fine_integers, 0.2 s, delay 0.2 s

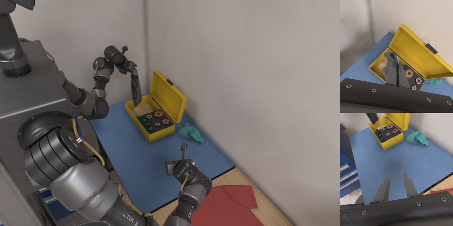R 485 -116 203, 26 70 -67, 94 -35 0, 33. L 573 473 317, 59 18 -79, 45 -88 14, 2. Base. Camera 88 -672 1072, 41 64 -65, 85 -52 3
48544,-11555,20255,-20625,-14322,-9194,3326,57276,47294,31745,-28469,-7566,-10167,238,0,0,0

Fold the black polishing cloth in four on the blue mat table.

48554,-11584,20251,-20625,-14323,-9198,3326,56742,47272,31936,-28434,-3603,-9696,508,0,1,1
